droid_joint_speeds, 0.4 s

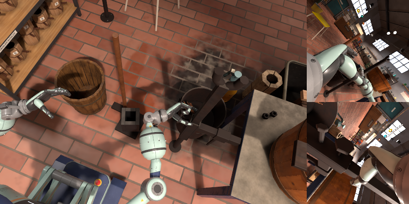R joints 72 37 -70 71 -17 -85 -7, 718 -471 711, -2 -100 3, 100 -2 -5, 45, tips 15 6 124, 15 87 126, 6 44 74, -10 40 66. L joints 36 41 -15 128 72 -40 90, 492 89 849, -1 -100 8, -100 1 -3, 96, tips 15 12 123, 21 -106 124, 4 -106 125, -13 -107 122. Torso joints 13. Camera 291 -354 1719, 39 8 -92, 36 -93 7

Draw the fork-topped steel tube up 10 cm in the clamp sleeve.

[-0.01, 0.02, 0.02, 0.01, -0.03, 0.02, 0.08, 0.53, 0.000, 0.000, 0.000, 0.000, 0.000, 0.000, 0.000, 0.000, 0.000, 0.000, 0.000, 0.000, 0.00, 0.00, 0.00, 0.00, 0.00, 0.00, 0.00, 0.00, 0.000, 0.000, 0.000, 0.000, 0.000, 0.000, 0.000, 0.000, 0.000, 0.000, 0.000, 0.000, 0.000]
